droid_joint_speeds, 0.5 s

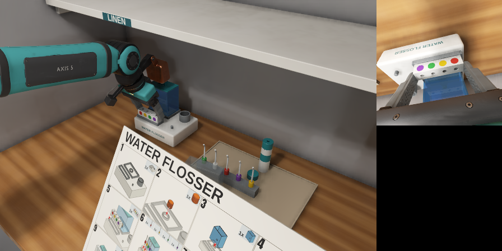R joints -5 -6 110 -2 52 6, 680 49 942, 41 0 -91, 0 100 0, 84. Camera 92 -566 1456, 65 51 -56, 62 -79 0

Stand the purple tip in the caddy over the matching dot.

[0.00, 0.00, -0.02, 0.00, 0.02, 0.00, 0.10]
